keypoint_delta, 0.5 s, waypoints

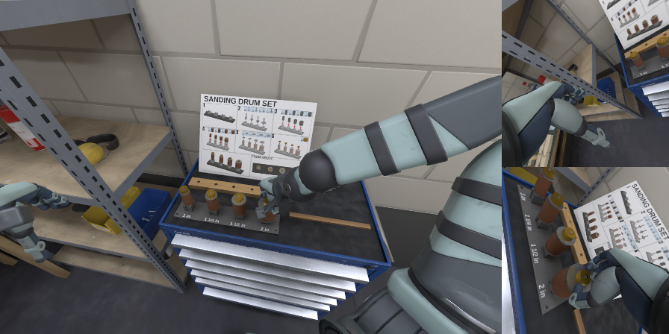R 49 446 326, 0 100 0, -37 0 93, 19, tips 14 18 91, 14 61 92, 5 36 62, -8 34 55. L -318 276 157, 0 100 1, 39 1 -92, 81, tips 13 10 103, 18 -89 104, 3 -89 105, -11 -90 102. Base. Camera 548, 0 68 73, 100 0 0

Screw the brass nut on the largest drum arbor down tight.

R500500501520500527482500471t500499500i500500500m500500500r500500500 L502500502499498497498501496 B500500500
